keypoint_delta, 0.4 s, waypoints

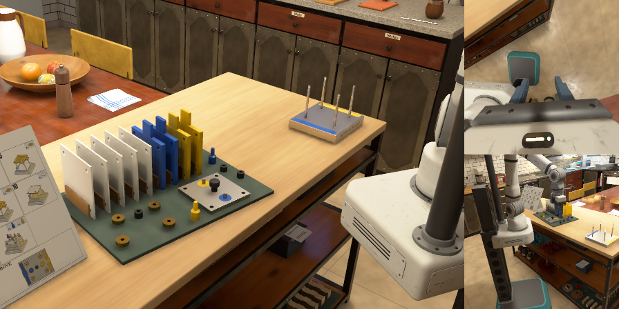R 650 447 1366, -3 100 0, 85 3 52, 54. Base. Camera 775, 3 48 88, 100 -5 0

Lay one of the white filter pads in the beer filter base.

R361521486508497515447500497
